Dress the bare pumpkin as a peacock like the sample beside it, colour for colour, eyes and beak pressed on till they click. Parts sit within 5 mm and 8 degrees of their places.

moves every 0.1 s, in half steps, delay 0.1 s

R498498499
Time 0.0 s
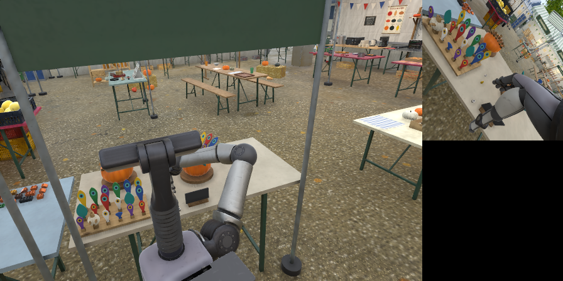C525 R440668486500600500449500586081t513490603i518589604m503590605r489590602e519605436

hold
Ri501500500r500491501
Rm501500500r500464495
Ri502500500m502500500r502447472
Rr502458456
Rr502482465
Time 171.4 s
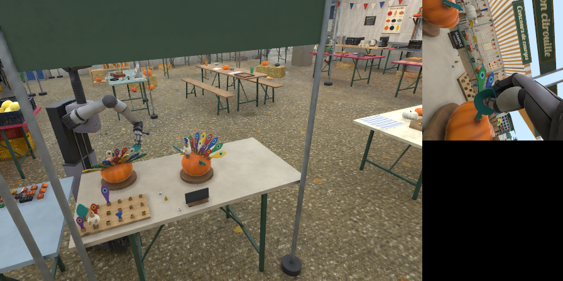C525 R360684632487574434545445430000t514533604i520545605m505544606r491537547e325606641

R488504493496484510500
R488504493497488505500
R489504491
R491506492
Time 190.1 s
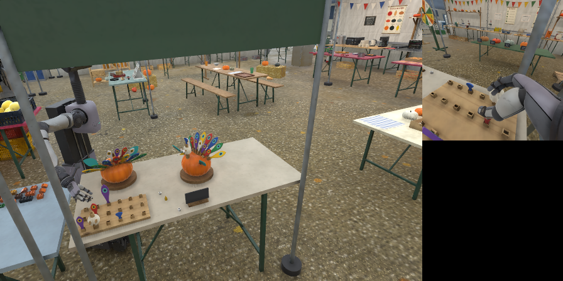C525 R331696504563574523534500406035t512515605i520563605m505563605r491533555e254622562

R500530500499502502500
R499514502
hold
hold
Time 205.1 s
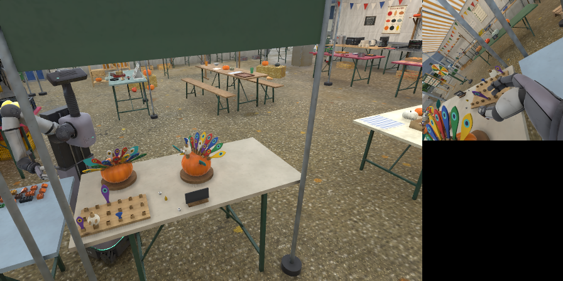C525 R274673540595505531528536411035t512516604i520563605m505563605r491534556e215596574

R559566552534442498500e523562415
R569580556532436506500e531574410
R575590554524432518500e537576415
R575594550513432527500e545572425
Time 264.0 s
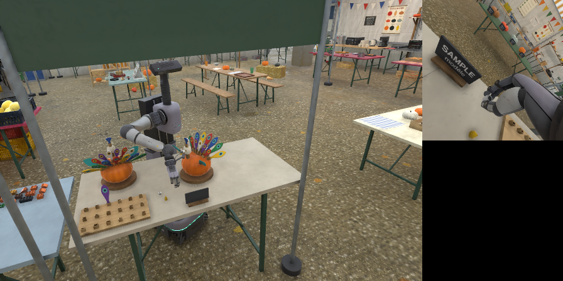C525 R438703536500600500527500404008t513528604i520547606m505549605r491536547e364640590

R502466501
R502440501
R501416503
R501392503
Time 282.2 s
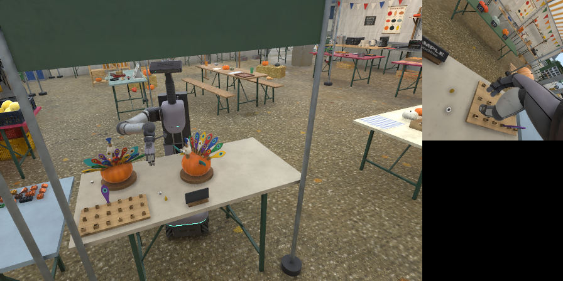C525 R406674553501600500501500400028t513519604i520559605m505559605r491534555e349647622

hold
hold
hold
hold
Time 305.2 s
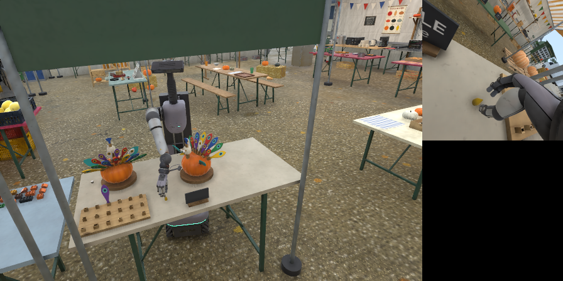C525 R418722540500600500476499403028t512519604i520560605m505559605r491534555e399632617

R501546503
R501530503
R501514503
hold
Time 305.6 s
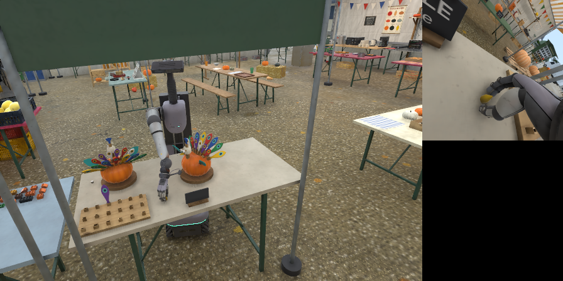C525 R418729540500600500476500403028t512519604i520560605m505559605r491534555e400637616

hold
hold
R502498501t500505500i500495500m500496500
hold
Ri500495500m500496500
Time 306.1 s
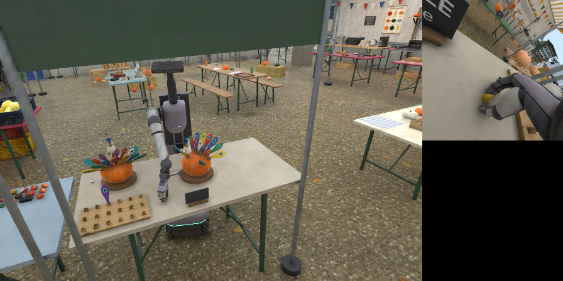C525 R418729540500600500476500403022t512522604i520556605m505556605r491534555e400637616

Rt500504500i500495500m500496500
Ri500495500m500496500
Rt500503500i500495500m500496500
Rt500504500i500494500m500495500
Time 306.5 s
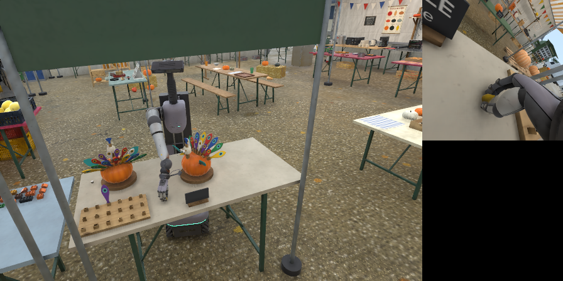C525 R418729540500600500476500403014t512526604i520551606m505552605r491534555e400637616

Rt501500500i500497500m500495500
Ri499500499m500495500
Rt501499500m500495500
Rt500503500i499497500m500500499
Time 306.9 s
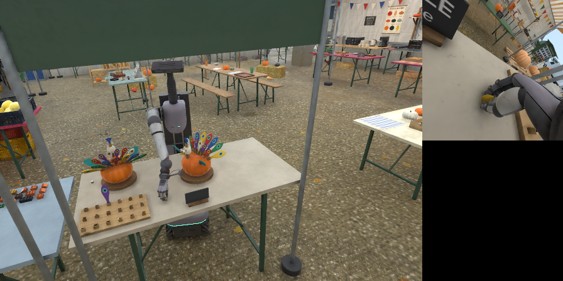C525 R418729540500600500476500403011t513524605i520550605m505546606r491534555e400637616

Rt500508498i500495499m500500499r500500499
Rt500509498i500494499m500499499r500500497
Rm500498499
R500490500m500497499r500500498
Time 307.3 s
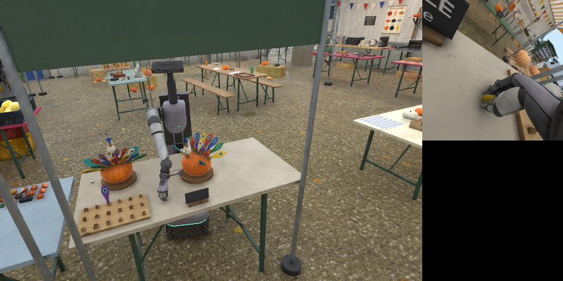C525 R418729540500600500476500403009t512527604i521548606m505547605r492534553e400637616

R502474501i498495498r500500498
R502448501r500500498
R500422504502502501500e479442508
R490398512507510497500t502508498r500500498e462424511
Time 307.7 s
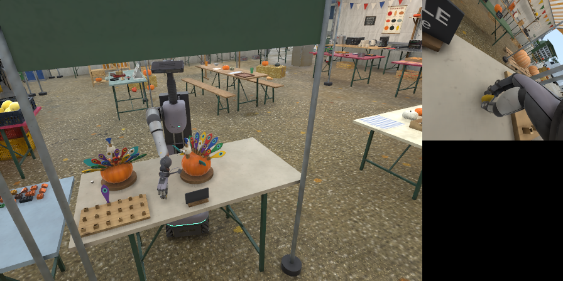C525 R418724540500600500475500403009t512526605i520548606m505546605r492534551e400634616

R476378527516524489500e439410518
R459372543526538481500e424408523
R448374557534548476500t502509497i499494498r500501499e412414530
R439380566539556472500t502510497i499493498m500496498r500501498e410428533
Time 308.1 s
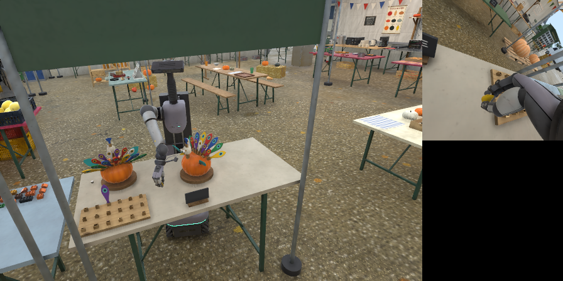C525 R412701546510599511458515410008t512527604i520548606m505546605r492534549e387616620

R437386569541558472500t502510497e411440536
R438392572543560470500r500501499
R438398572543560470500t501510497m499496498r500501499
R437406574543560470500
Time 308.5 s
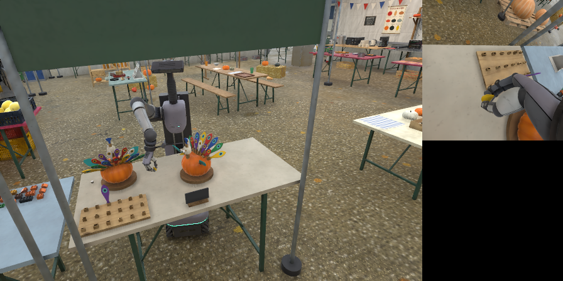C525 R402682558534590526436543437008t512527604i521548606m505546605r491536547e372606627

R437412574543560470500
R437420574544560471500
R439430575543560473500
R439442575543560473500e428494542
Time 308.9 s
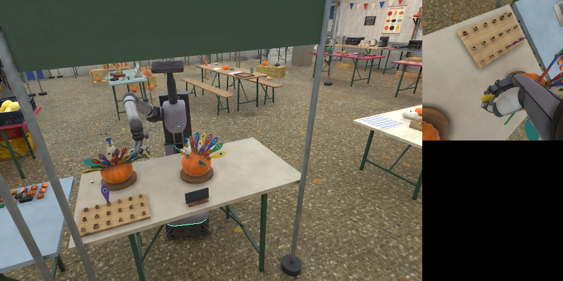C525 R392668571559575530429566475008t512527604i521548606m505546605r491536547e360602635

R441454574543560473500e424500545
R441468574544560471500e423508546
R443484575546560472500e424512549
R443494575546558472500
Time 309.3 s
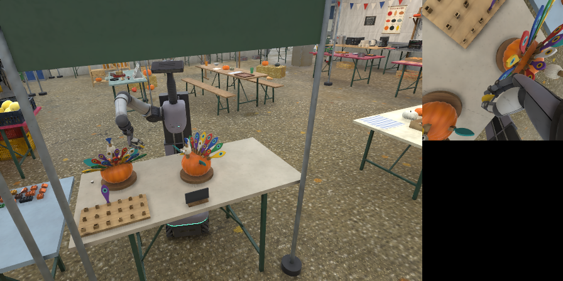C525 R382661583580556521441578518008t512527604i521548606m505546605r491536547e347602643

R443498575543558473500
R439496575541558472500
R434494574540560471500
R436490568539556472500
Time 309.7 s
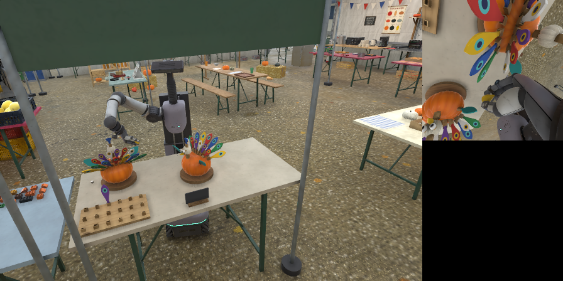C525 R373660594592540505464578551008t512527604i521548606m505546605r491536547e337605651

R441488560536548473500e481486559
R446484551529542476500e537440531
R438480549528546475500t502508498m500498499e570418513
R425474554529552473500t502507499i498494498e567432507
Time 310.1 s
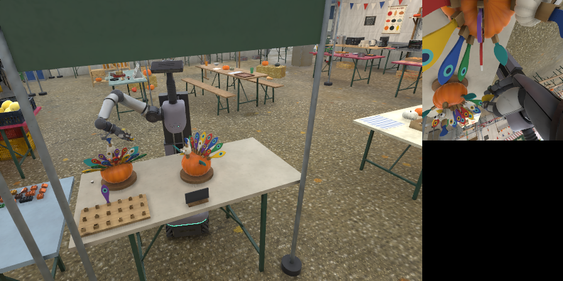C525 R361657604595524481498567574008t512527604i521548606m505546605r491536547e335599663

R407480562528560470500r500500501e541460507
R392496569526562467500t502508498e512486507
R386524572524562466500t502509497e494510491
R385548574521560466500t502510497i499493497e480532468
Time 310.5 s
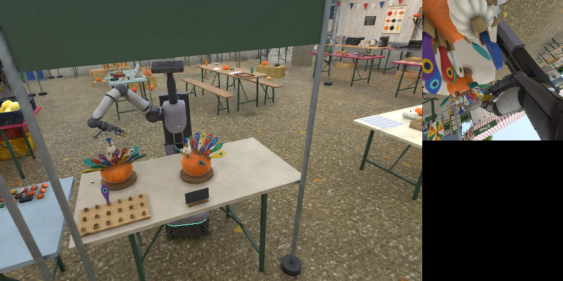C525 R343655615586511450538551577008t512527605i520548606m505546605r491536548e340595664

R387566570516558470500t502510497i499492497m500497499r500500499e459554467
R391578568512554474500
R399584562508548477500
R411584558506542480500t502510497
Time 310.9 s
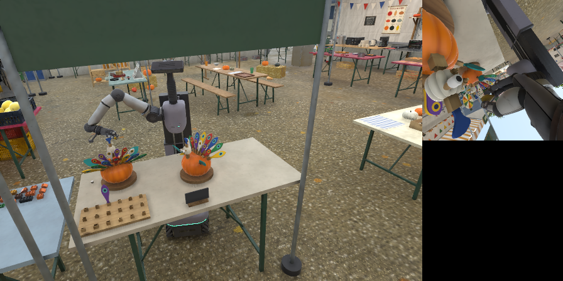C525 R325666624568504427567537565008t512527604i521548606m505546605r491536547e334602661

R431574542505534484500
R453562522503528488500
R478544493503520492500
R501530468502514494500t502508498i498494498m500498499
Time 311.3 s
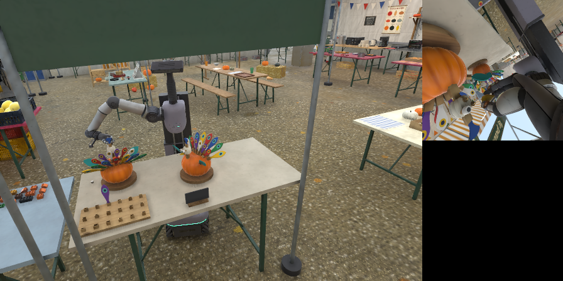C525 R312679630551499414583527549007t512527604i521548606m505546605r491536547e322617665

R515516457t501507498m500499499
R521506459r500500501
R519500470
R515498476t502507498
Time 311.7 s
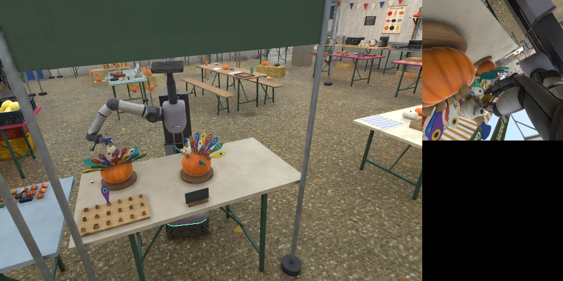C525 R315682623549499413585526547008t512527604i520548606m505546605r491536548e322618664

R510498485
hold
hold
R504498498
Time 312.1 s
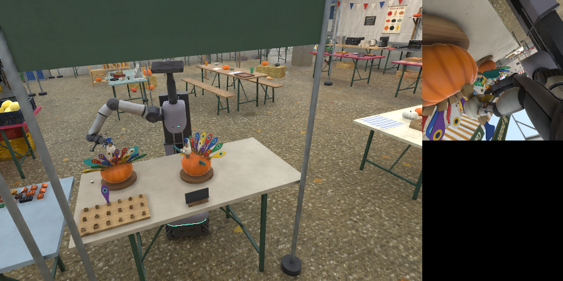C525 R316681621549499413585526547008t512527604i520548606m505546605r491536548e322618663

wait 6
R503500499
hold
hold
hold
R510496499507502504500
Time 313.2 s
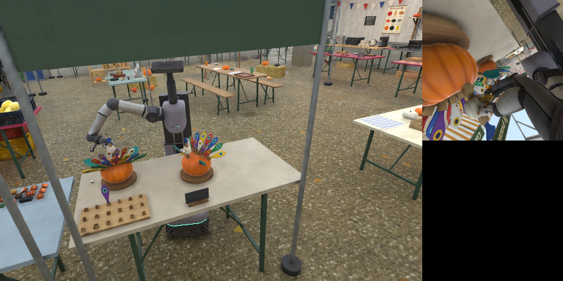C525 R316682621549499413584526547008t512527604i520548606m505546605r491536548e322618663

R517496499513502506500
R517496499513502506500
hold
R506498499
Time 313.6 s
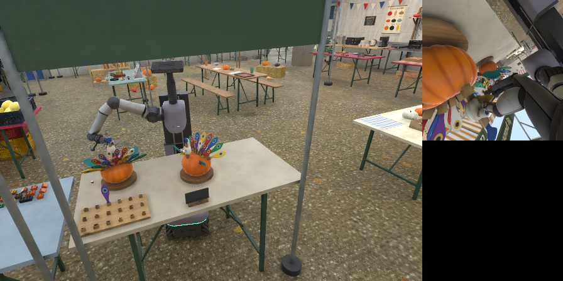C525 R318681621548506412584526547008t512527604i520548606m505546605r491536548e325614662

hold
hold
hold
R500498500500504500500
R498496499502508501500
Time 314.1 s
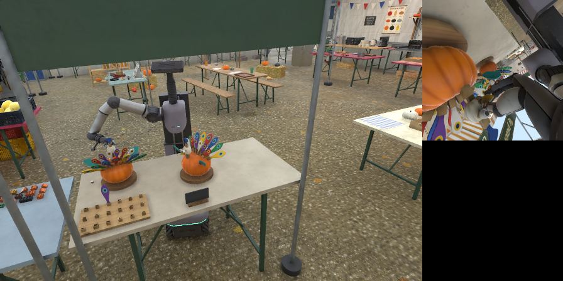C525 R318681621547506412584525547008t512527604i520548606m505546605r491536548e325614662

R503496495502508501500t501507498m500499500
R508496491
R509498489
R510498488e505500489
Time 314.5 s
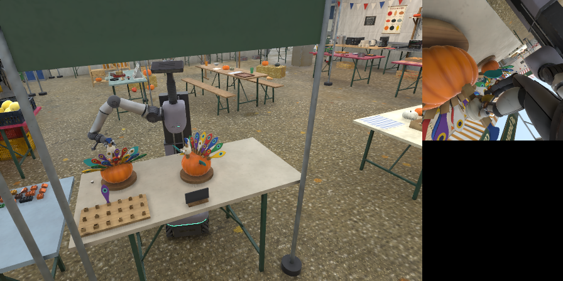C525 R318681620544507410586525544008t512527604i520548606m505547605r491536548e325613662

R510500488e504500486
R510498488e505500484
R510498488e506500487
R509500489e505502489
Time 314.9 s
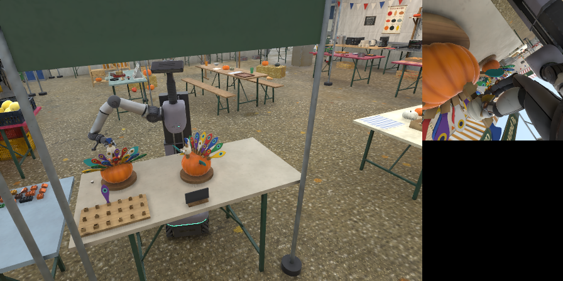C525 R319681618544507410586525544008t512526604i520548606m505546605r491536548e327612659

Rt502510498
Rt502511497i499494498m500498499
Rr500500499
Rt502511497
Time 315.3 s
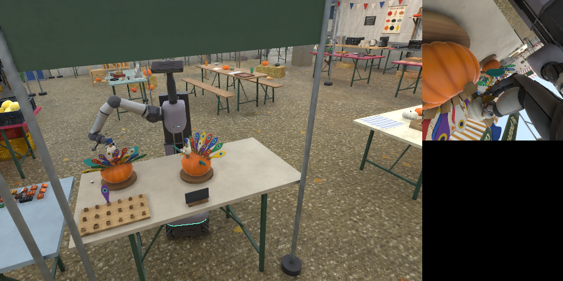C525 R320681617544507410586525544008t512527604i520547605m505546605r491536548e327612658

hold
hold
hold
R502498497t502509497i498495498
R501498498t501503499i499498499m500499500
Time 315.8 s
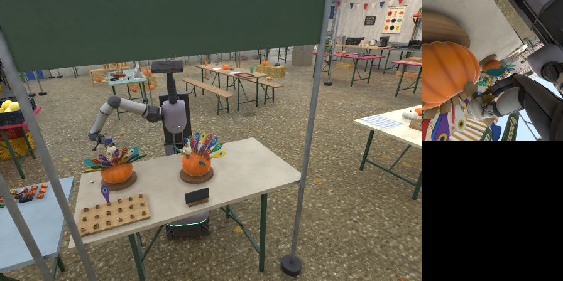C525 R320681617544507410586525544008t512527604i521547605m505547605r491536547e327612658

Rt500499500i500501500m500501500
R502498501t500498500i500502500m500502500
Rt500497500i500503500m500503500
R501500503t500496500i500504500m500504500
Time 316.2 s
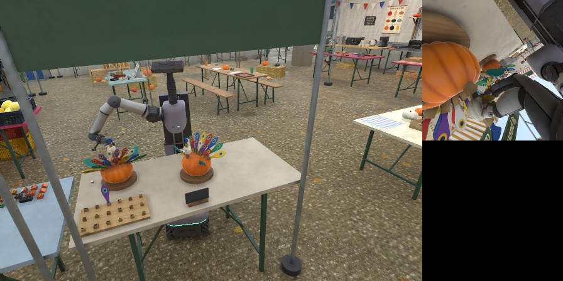C525 R320681617544507410586525544012t512525604i520549606m505548605r491536547e327612658

Rt500493500i500509500m500509500r500499503
R498498506m500508500r500499504
R493498515t501497500m500506500r500500505
R486498526r500499505
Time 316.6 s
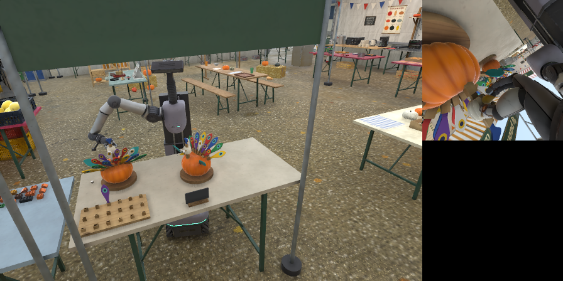C525 R320681618544507410586525544026t512518604i520557605m505557605r492535550e327613659

R475498543r500499504
R470492555r500499503
R470480555t500502500
R477466544
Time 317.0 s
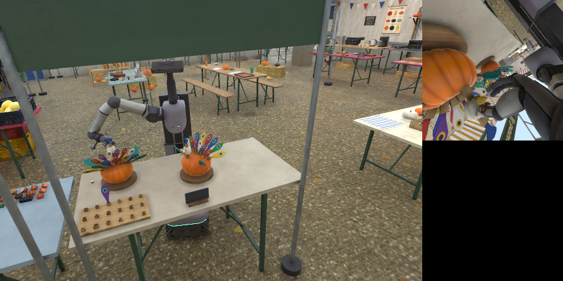C525 R315681625544507410586525544028t513518604i520558606m505558605r492534555e325614661

R485460528
R493462515
R500476504
R502488501
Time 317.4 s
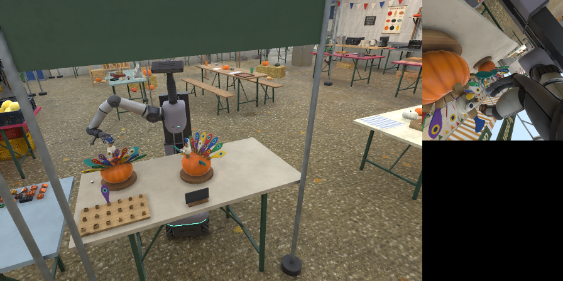C525 R312674630544507410586526544026t513520604i520558606m505558605r492534555e327611661

hold
hold
R503498499
Rt500497501i499504501m500497498
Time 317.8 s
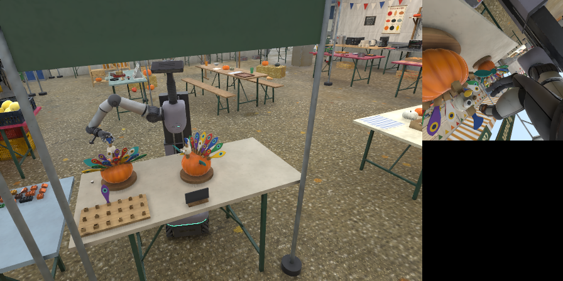C525 R312674630544507410586525544026t513520604i520558606m505558605r492534555e327611661

Rt499488502i497515502m499486489
Rt500478500i496523500m499479473
Rt500475498i496524497m500484468
Rt501481497i495516496m501493475
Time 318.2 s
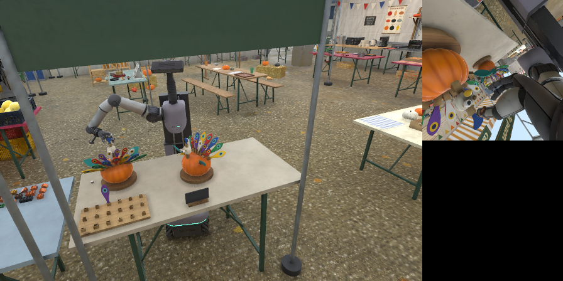C525 R312674630544507410586525544042t512504606i517577607m504540585r492534555e327611661

Rm501499484
Rt500496499
hold
hold
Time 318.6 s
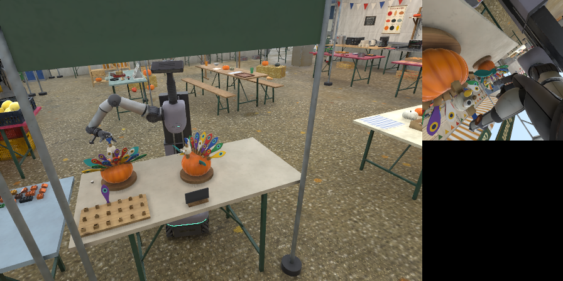C525 R312674630544507410586525544061t513490603i513589604m505537564r492534555e327611661

B499498501
B497495503
B493490506
B490485509
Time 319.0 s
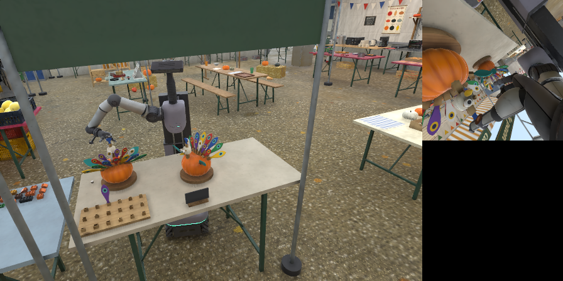C525 R311674630544507411586526545061t512489603i513589603m505537563r492534555e326611661

B487480512
B485475515
B482471518
B479467520
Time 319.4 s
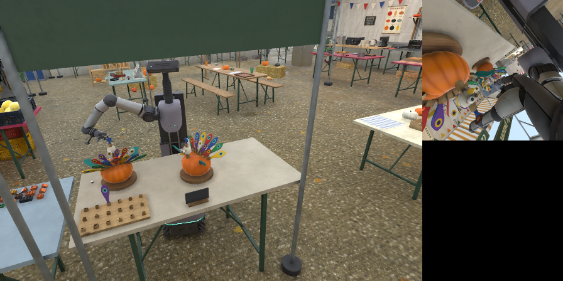C525 R303674631549507413584525549061t512489603i513589603m505537563r492534555e316611663

B477463522
B475458525
B473455527
B471452529
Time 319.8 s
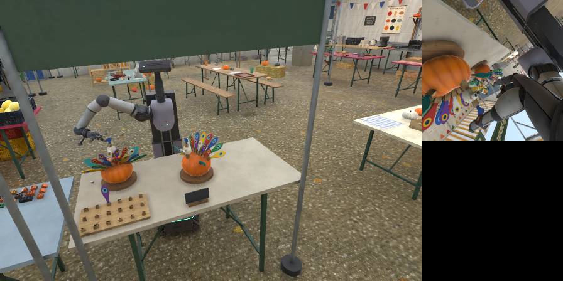C525 R290674631555507417580525555061t512489603i513589603m505537563r492534555e301611664

B469449531
B467445533
B466443534
B465441535
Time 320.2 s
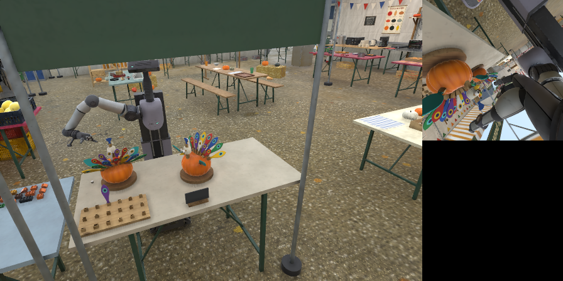C525 R276674630562507422575526561061t512489603i513589603m505537563r492534555e286611664

B464440536
B462438537
B462437538
B462436538
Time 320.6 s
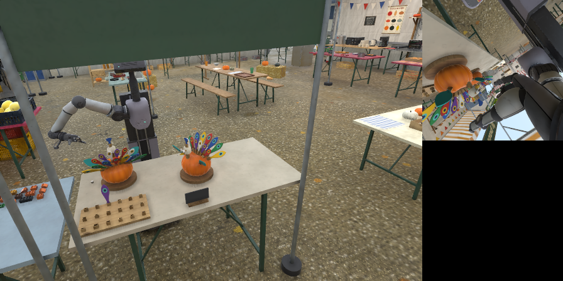C525 R257674627570507429568525569061t512489603i513589603m505537563r492534555e264611662

B462435538
B461435538
B462436539
B462437538
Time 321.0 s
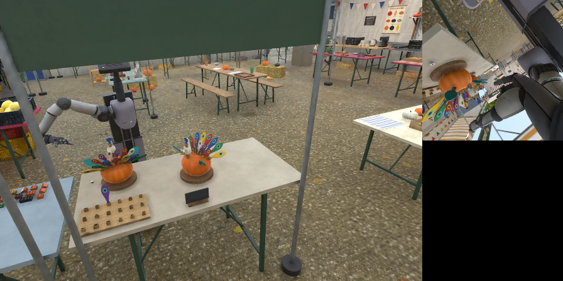C525 R235674621579507438558525577061t512489603i513589603m505537563r492534555e235611656

B463438537
B464439536
B465441535
B466443534
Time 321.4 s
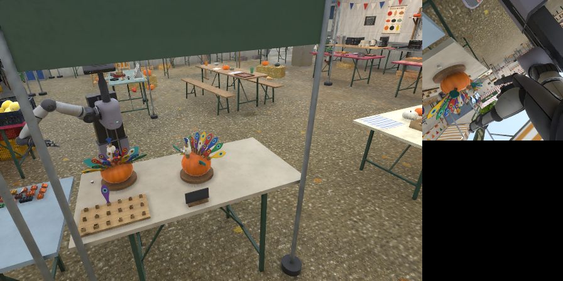C525 R217674614585507447550525583061t512489603i513589603m505537563r492534555e213611648

B467446533
B469449531
B471452529
B473455527
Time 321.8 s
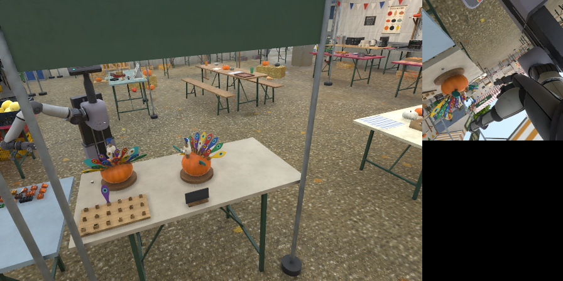C525 R204674607589507455542525587061t512489603i513589603m505537563r492534555e200611642

B474459525
B477463522
B479467520
B482471518
